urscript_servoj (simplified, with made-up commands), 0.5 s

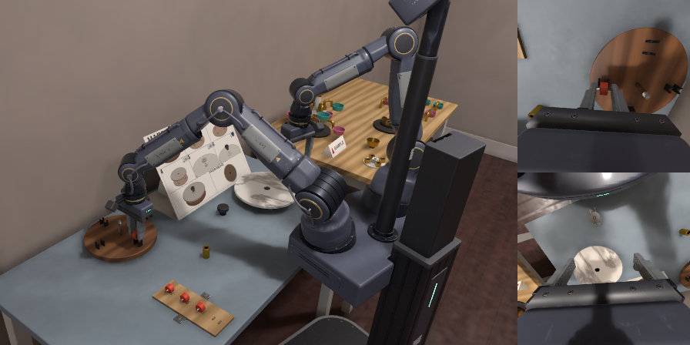R joints -48 29 4 106 -16 62 61, 304 52 250, 0 0 -100, 0 100 0, 110. L joints 13 51 -45 73 23 53 50, 467 533 69, 0 0 -100, 97 23 0, 27. Torso joints 529. Base. Camera -586 1054 963, 63 -60 -50, -66 -75 7
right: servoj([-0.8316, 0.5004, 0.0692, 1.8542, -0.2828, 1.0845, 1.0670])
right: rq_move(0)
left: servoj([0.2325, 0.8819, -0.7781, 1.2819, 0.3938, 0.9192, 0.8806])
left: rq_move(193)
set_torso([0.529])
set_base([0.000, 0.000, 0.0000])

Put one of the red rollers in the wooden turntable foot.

left: servoj([0.2354, 0.8943, -0.7741, 1.2751, 0.3910, 0.9245, 0.8788])
left: rq_move(255)
set_base([0.000, 0.000, -0.0001])
